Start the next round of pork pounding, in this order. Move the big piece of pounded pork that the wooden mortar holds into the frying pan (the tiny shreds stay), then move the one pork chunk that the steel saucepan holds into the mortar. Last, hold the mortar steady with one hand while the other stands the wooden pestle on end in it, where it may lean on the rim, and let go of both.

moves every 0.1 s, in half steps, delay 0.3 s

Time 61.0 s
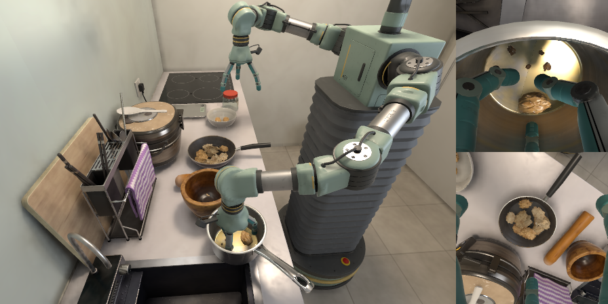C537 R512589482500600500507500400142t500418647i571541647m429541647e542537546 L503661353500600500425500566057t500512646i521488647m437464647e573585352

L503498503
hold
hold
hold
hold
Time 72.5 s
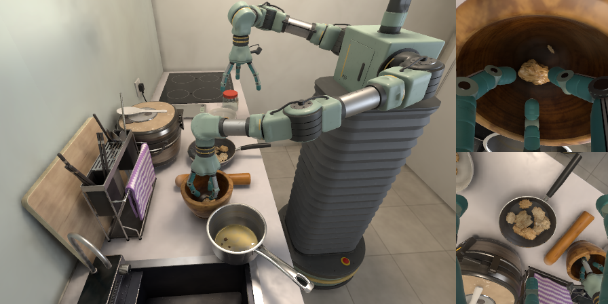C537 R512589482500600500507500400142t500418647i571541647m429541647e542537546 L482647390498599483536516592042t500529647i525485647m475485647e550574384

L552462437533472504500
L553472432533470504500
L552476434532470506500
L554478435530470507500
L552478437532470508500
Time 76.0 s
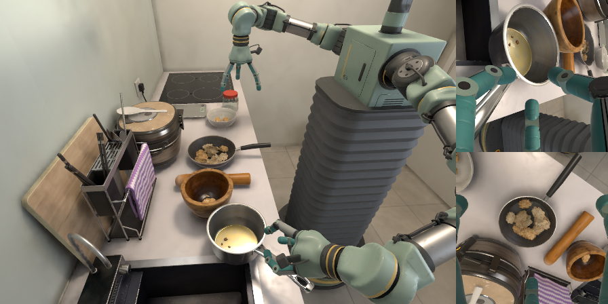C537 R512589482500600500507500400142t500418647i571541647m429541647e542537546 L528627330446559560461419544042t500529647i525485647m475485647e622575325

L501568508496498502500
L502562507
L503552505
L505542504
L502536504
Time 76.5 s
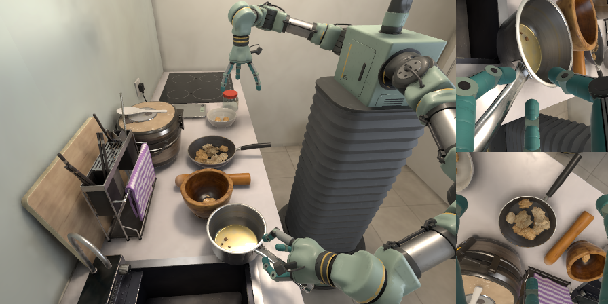C537 R512588482500600500507500400142t500418647i571541647m429541647e542537546 L528638331445559559461420545042t500529647i525485647m475485647e621579326

L502522504498498499500
L502510504
hold
hold
hold
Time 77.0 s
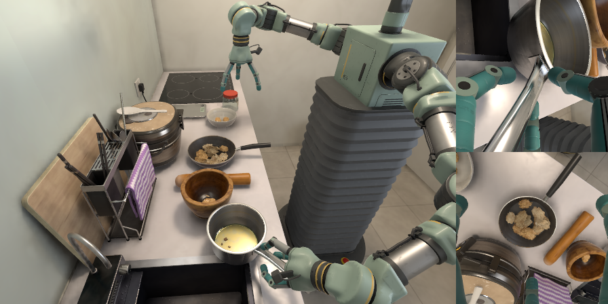C537 R512589482500600500507500400142t500418647i571541647m429541647e542537546 L528648332445560558461420545042t500529647i525485647m475485647e619585328

hold
hold
L502494501
hold
hold
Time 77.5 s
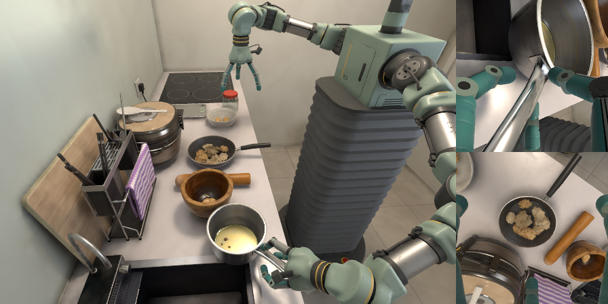C537 R512588482500600500507500400142t500418647i571541647m429541647e542537546 L528648331445560557460420546042t500529647i525485647m475485647e619585328

hold
hold
Lt500497500i498502500m502501500
Lt500494500i495503500m504503500
Lm504503500
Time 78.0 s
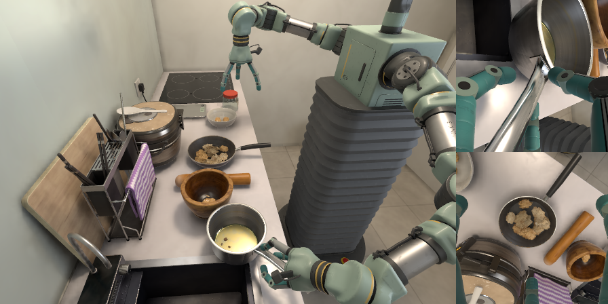C537 R512588482500600500507500400142t500418647i571541647m429541647e542537546 L528648331445560557460420546042t500529647i525485647m475485647e619585328

Lt500494500i495503500m505503500
Lt500494500i495503500m505502500
Lt500494500i495503500m505502500
Lt500494500i495503500m505503500
Lt500494500i495503500m505503500
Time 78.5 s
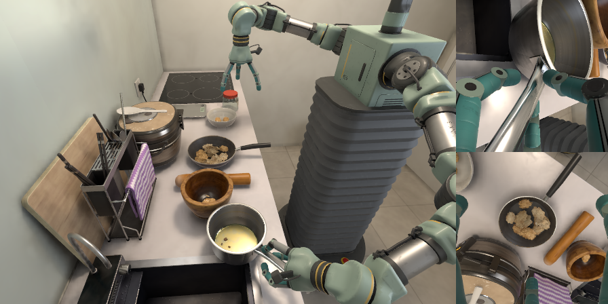C537 R512588482500600500507500400142t500418647i571541647m429541647e542537546 L528648331445560557460420545028t500521647i519489647m480489647e619585328

Lt500494500i495503500m505503500
Lt500500499i495503500m505503500
Lt500501499m501501499
Lt500490495i490506494m510506494
Lt500479490i481511486m519512486
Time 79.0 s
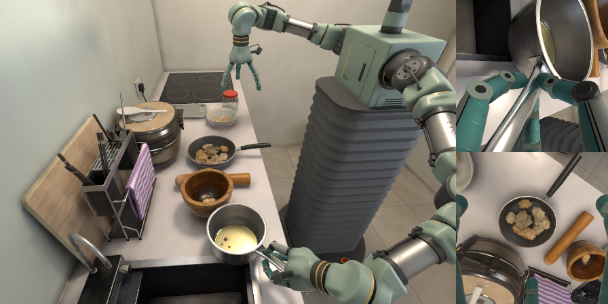C537 R512588482500600500507500400142t500418647i571541647m429541647e542537546 L528647331445560557460420545013t500514648i513493647m487492647e619585328

Lt500473484i473516476m527517478
Lt500475485i475517478m524518480
Lt500477486i478519479m519519482
Lm518520483
Li478520480
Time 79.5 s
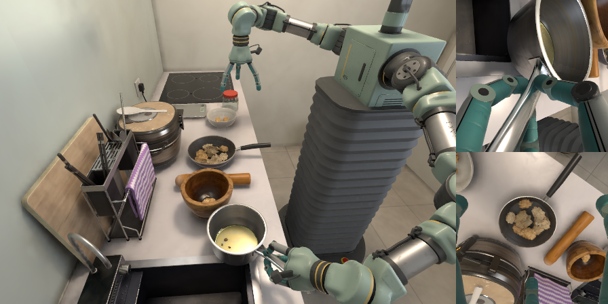C537 R512589482500600500507500400142t500418647i571541647m429541647e542537546 L528647331445560558461420545005t500511645i507492645m495491644e619585328

hold
Lm517521483
Rt500502500i498499500m502499500 L503494503
R503500500499494502500t500511500i491495500m509495500 L503480500500500500500
R502504494500486503500t500512500i490494500m510494500 L499460494503498500500i479521480
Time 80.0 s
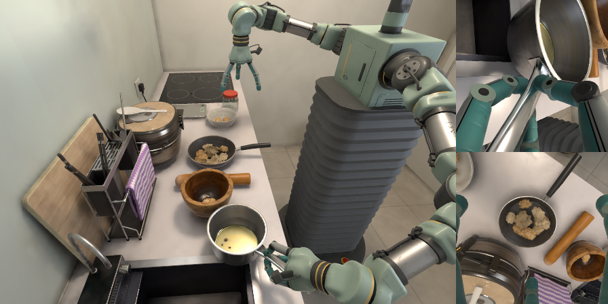C537 R512588482500600500507500400142t500418647i571541647m429541647e542537546 L528647331444560558461420545005t500511646i507493645m495492644e619585328

R500510487499474504500t500510499i491495499m509495499 L490444484504490501500
R500516482501466506500t500507499i491495499m509495499 L476438475504482501500t500477486m516522483
R499518479501460506500t500505500i490494500m510494500 L462448471504472501500
R501520477499458507500t500505500i489494500m511494500 L445462473503466503500
R501520477498456506500t500506500i489494500m511494500 L429480488503460503500
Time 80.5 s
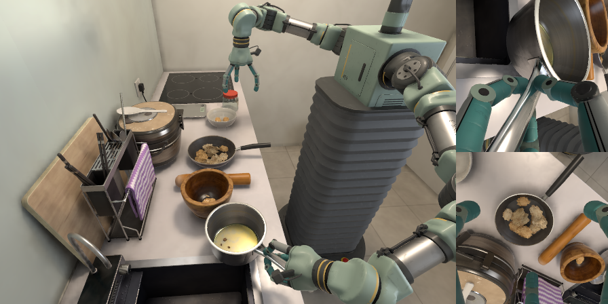C537 R512590480499600500517500402120t500432646i559534647m441534647e542538545 L526642329443560556458420543005t500511645i507492645m494491644e619582327

R499520476498456506500t500508500i496497500m504497500 L414488507503458503500i480522480m515522484
R499520476499456507500t500508500i496497500m504497500 L406492532502458501500
R501520477499456507500t500509500i497498500m503498500 L402492549500460503500
R501518480499460507500t500498500 L413494561500464503500i481522480m514523484
R500516482498464506500t500506500i487493498m513493498 L427494567499468504500e451496512
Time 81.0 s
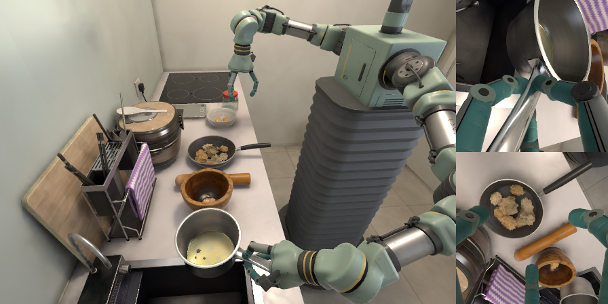C537 R511595474494600499549501413093t500442646i546526647m454526647e541540542 L511637325430560539448420529005t500511645i507492645m494492644e617582327

R501514483499468504500t500504500i499500500m501500500 L438496568500472503500e451488512
R500512484499470504500 L451496569502476504500m513523485
R501510486499472504500 L461498566502480504500
R500510487499474504500t500501500 L469500565502482504500
R501512486499472504500 L471508567500482503500i482523481m512524486
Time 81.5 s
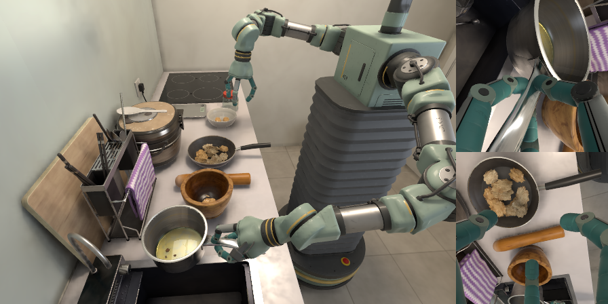C537 R510599469491599496572504430077t500450647i539522646m461522646e540542539 L493637337423560520442420515005t500511645i507493645m494492644e607581330

R501516483499466507500 L473522564500482503500
R499518479499460507500 L481534552500486503500
R499518476499456507500 L489538532
R499518476499458507500 L497534516500496503500
R501518477499458507500 L502526504501498506500i483523481m511524485
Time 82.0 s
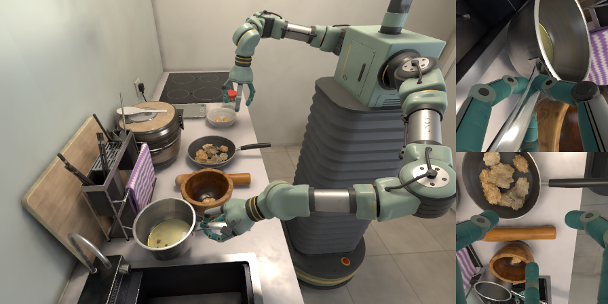C537 R509603465488599493586507449081t500451647i542524646m458524646e539543537 L485641351420560509440420507005t500511646i507493645m494492645e600583333

R503516481498464506500 L505516504
R501512486499472504500 Lt501476485m510525486
R501506493500482503500 L505500504
hold
hold
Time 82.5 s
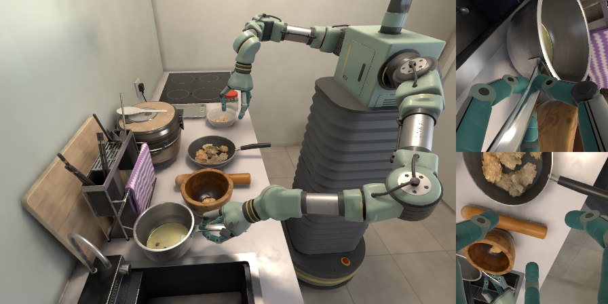C537 R509607459487598488597511480081t500451647i542524646m458524646e538547534 L484648353419558507442419505005t500511646i507493645m494492645e598591337

Lt501476485i483523481
Lt501476485i484524481m509524487
hold
hold
hold
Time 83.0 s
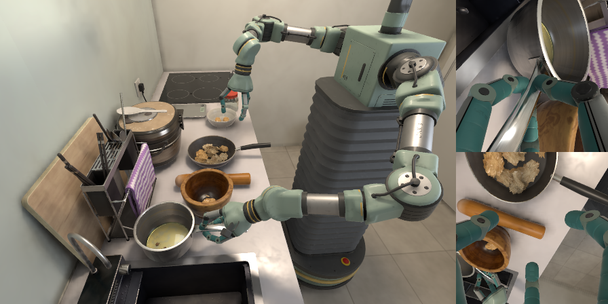C537 R508608459487598488598512484081t500451647i542524646m458524646e538547533 L484648353419558507442419505005t500511646i507494645m494492645e598591337

R505496504
hold
hold
hold
L503494503500500503500
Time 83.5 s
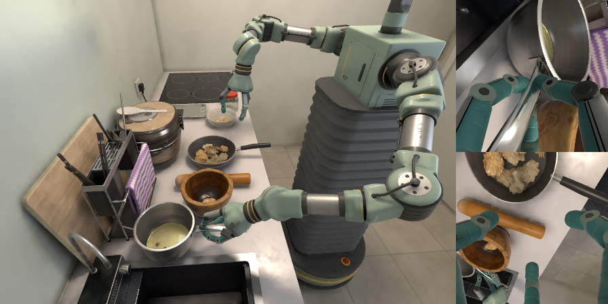C537 R509608459487598488598512484081t500451647i542524646m458524646e538547533 L484648353419558507442419505005t500512646i507494645m494492645e598591337

hold
hold
hold
L505494504
hold
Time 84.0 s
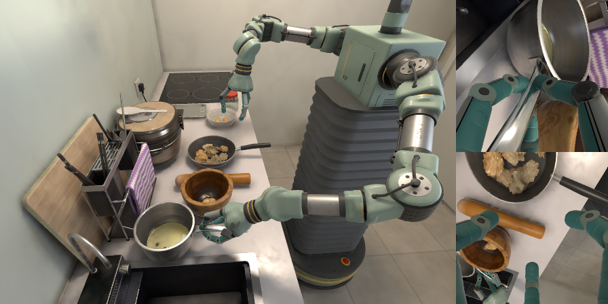C537 R509608459487598488598512484081t500451647i542524646m458524646e538547533 L484648353419558507443418505005t500512646i507494645m494492645e598592337

L503494503500500503500
L503494503
Lt501477486i482522482m509522488
R502500501499494502500 L502496504500500500500t500488494i490509493m506509495
R501504496499488502500 Lt500501500i501500500m500501500
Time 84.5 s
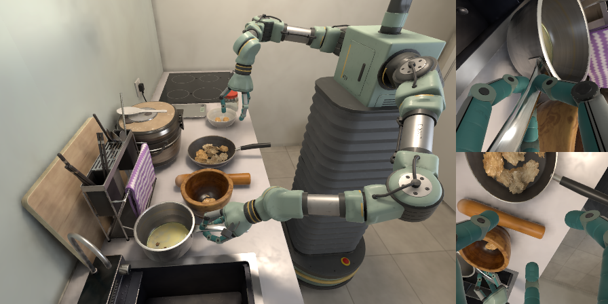C537 R509608459487598488598512484081t500451647i542524646m458524646e538546533 L484648353419558507443418505005t500511646i507494645m494492645e599592337

R500512490499478504500 Lt500502500i502500500m498500500
R500518482499468504500 Lt500503500i503500500m497500500
R499524479499460507500 Lt500503500i503500500m496500500
R498524477499458507500 Lt500509500i509497500m490498500
R498524477499456507500 L503496503t500516501i518492500m480493501
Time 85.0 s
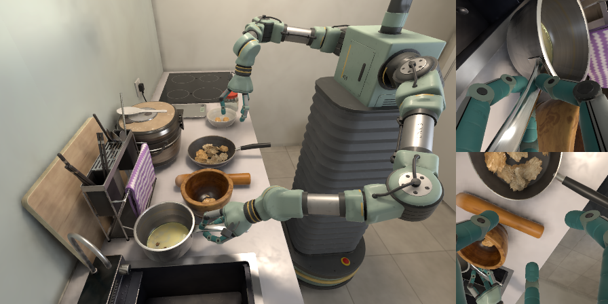C537 R508610457486598486599513496081t500451647i542524646m458524646e538548532 L484648353419558507442418505010t500514646i509491646m493490645e598591337

R499524476498456506500 Li515493500m478493500
R499526476498456506500 Lm489496501
R498526477499456507500 Li503499501m498500501
R498524477499456507500 L503482503498500499500
R499524476499456507500 L500462503500500497500
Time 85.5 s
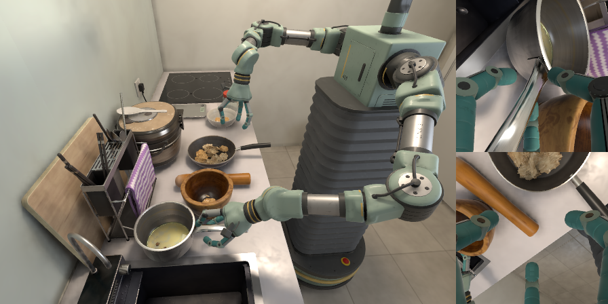C537 R507615451487597482595517525081t500451647i542524646m458524646e537551530 L484648353419558507443418505045t500530647i525485646m473484646e598592337

R499526476499458507500 L501434506498502496500
R498526477499458507500 L504414508497506495500
R498526477499458507500 L508418515495516491500
R499526476498456506500 L513444519493528486500
R499526476498456506500 L514470524490536484500
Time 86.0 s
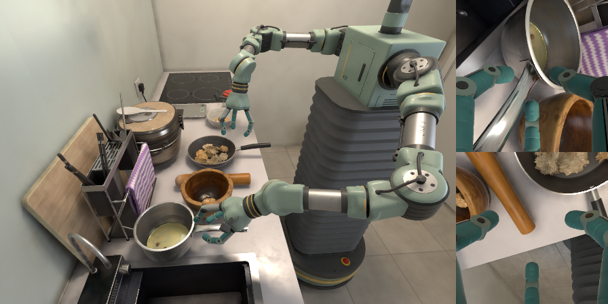C537 R506622445489597477580522555081t500451647i542524646m458524646e537555526 L484641353420559507441419506046t500531647i527484647m473485647e598588336

R496526476499456507500 L515484526488538483500
R498526475499456507500 L514488527488540483500
R498526475499458507500 L514490530488540480500
R499526476499458507500 L514490530488540480500
R498526477499456507500 L515492528487540481500
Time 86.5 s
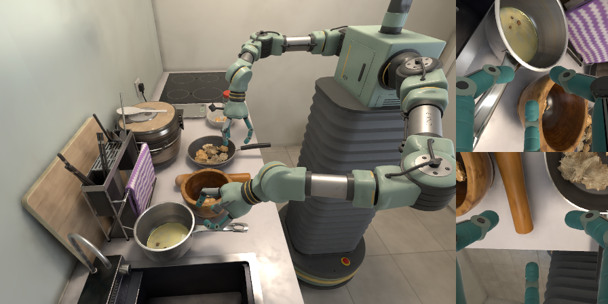C537 R505628439493596474556526579081t500451647i542524646m458524646e536560520 L486632358430568520436427525046t500531647i527485647m473485647e597577333

R498526477499456507500 L515494528488540483500
R498526477498456506500 L515496528488540483500
R499524476498458506500 L514498530490540481500
R499526476499458507500 L514500530488540480500
R499520479499464507500 L513500529487538481500
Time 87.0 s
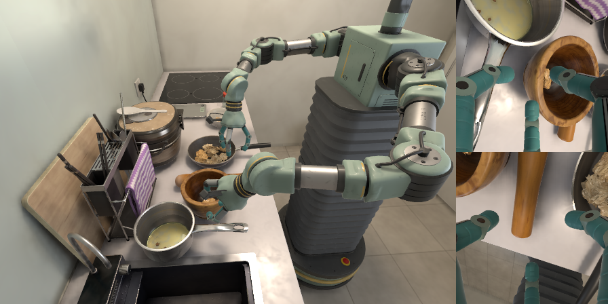C537 R504635433497596472525528593081t500451647i542524646m458524646e537564513 L490631364448579532438440551046t500531647i527485647m473485647e591573335

R499516486498472506500 L514498527488538483500
R501508493497482503500 L514498524490532484500
L512498520492526488500
R504498501 L508496515494516492500
hold
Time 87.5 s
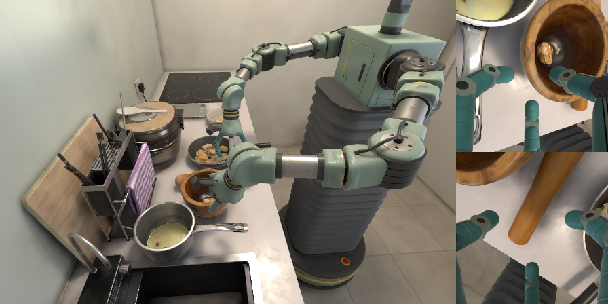C537 R503640428502596471497529596081t500451647i542524646m458524646e538568506 L493633369471588537450453573046t500531647i527485647m473485647e581570341

hold
hold
hold
hold
L503498503
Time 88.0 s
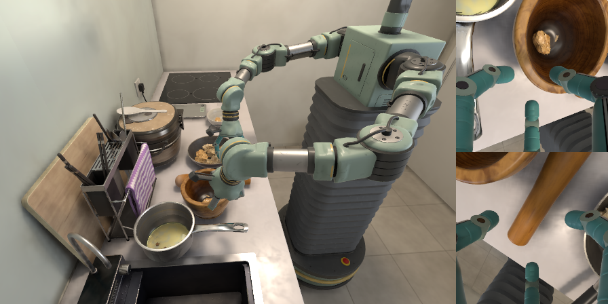C537 R504641428502596471495530595081t500451647i542524646m458524646e539569505 L494633371478591536455458579046t500531647i527485647m473485647e577568344

L503500503
hold
hold
hold
R503516500 L501512508
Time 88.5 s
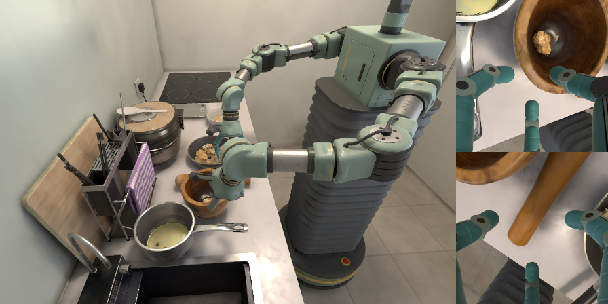C537 R504641428502596471495530595081t500451647i542524646m458524646e539569505 L494633371478591536455458578046t500531647i527485647m473485647e577569344

R504536498 L498526512
R504560495502498501500 L497538513
R505570494 L500538510
R504572493 L501534508
R505564494 L503530505
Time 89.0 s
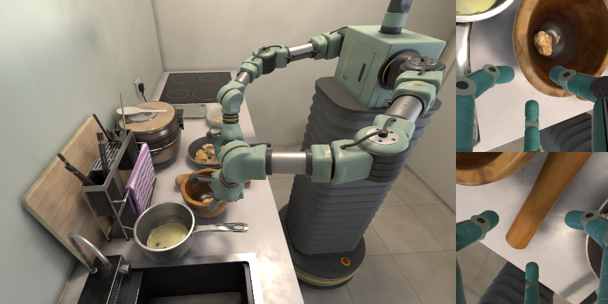C537 R504646427502596471495529595081t500451647i542524646m458524646e540573503 L494637373479591536455458578046t500531647i527485647m473485647e576571345

R504550495 L502526504
R505536497 L502524504
R504530498 L503516505
R506526499
R504516501
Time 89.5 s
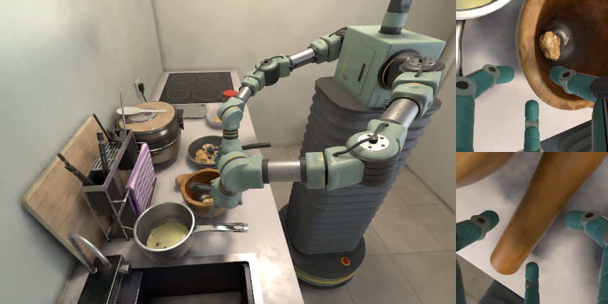C537 R504659425502596471494529596081t500451647i542524646m458524646e543581498 L493644373478591536455458578046t500531647i527485647m473485647e575574346

hold
hold
hold
hold
hold
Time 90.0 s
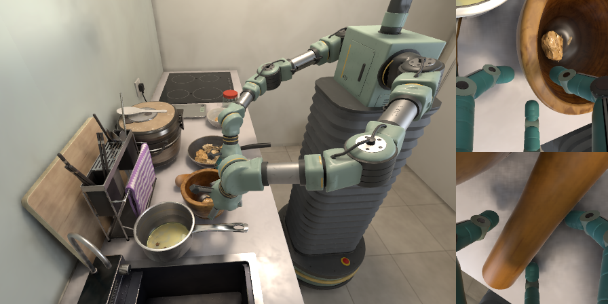C537 R504664424502596471494529596081t500451647i542524646m458524646e545585495 L493646373478591536455458578046t500531647i527485647m473485647e575576347

hold
L504494501
hold
hold
hold
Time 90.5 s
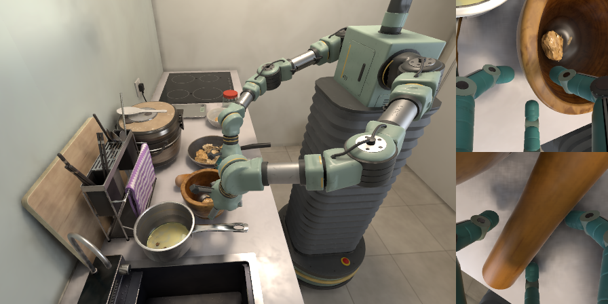C537 R504664424502596471494529596081t500451647i542524646m458524646e545585495 L493646373478591536455458578046t500531647i527485647m473485647e575576347

Rt500504500i496498500m504498500 Lt500495500i496503500m504502500
Rt500512500i490494500m510494500 Lt500487500i489506500m511506500
Rt500512500i490494500m510494500 Lt500495499i496502499m504502499
Rt500512500i490494500m510494500 Lt500492497i489506496m510506496
Rt500501500i499499500m501499500 Lt500485493i482511490m518511490
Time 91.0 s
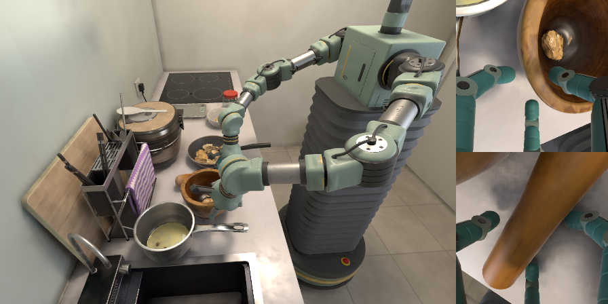C537 R504664424502596471494529596072t500456647i538522647m462522647e545585495 L493646373478591536455458578036t500525647i523487647m477487647e575576347

R506496505t500510497i490494497m511493497 Lt500478489i474515484m526515484
Rt500520493i479487491m522486491 L503498500500500500500t500478488i479512485m521512486
Rt500527490i473483486m528481486 Lt500476487i486513489m513512490
Rt500527490i480483489m520481489 Lt500478489i489512492m510512493
Rt500532488i486482492m513480491 Li490512492m509512493
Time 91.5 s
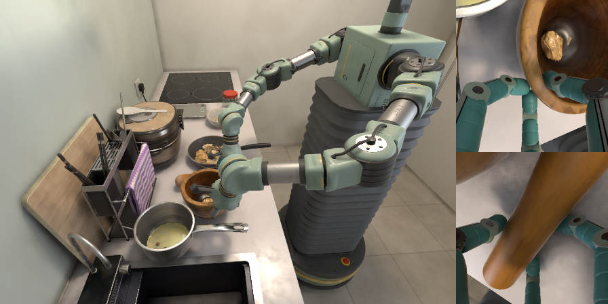C537 R504664425502596471494529596055t500461647i528518646m471519646e545585495 L493646373478591536455458579010t500521646i506493641m494493640e575576347

Rt500530490i492482495m508480494 Lt500479490i491512493m508512494
R503494503t500530489i492481494m507479494 Lt500479490i493512493m506512494
Ri493480493m507478493 Lt500480490i494512494m505511495
Lt500481491i496511495m503511496
Ri495480494m506478493 Lt500482491i498511496m501511497
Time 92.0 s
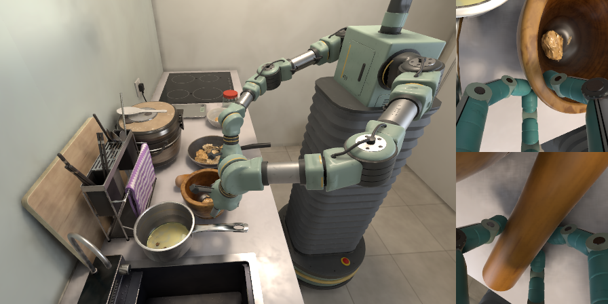C537 R504664425502596471494529596041t500462647i516516643m484518643e545585495 L493646373479591536455458579010t500521646i506493641m494493641e575576347

Lt500482492i499511497m500510498
R505490504495500496500i496479494m504477493 Lt500483492i500510497m499510498
R508482506493500489500 Li500510498
R511474509488500483500i498479494m503477493 Li501510498m498509499
R512470510485500480500i499479495m502477494 Lm497509499
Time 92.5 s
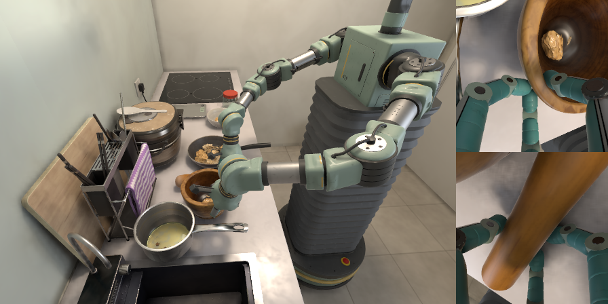C537 R504664425502596471494529596041t500461647i516516643m483517643e545585495 L493646373479591536455458579010t500522646i506494641m494494641e575576347

R511466512484500479500 Li502510499
R511466509482502478500t500532488i500478495m501477494
R512466507481502479500 Li503510499m497509499
R512470507478502479500
R511470509475504480500
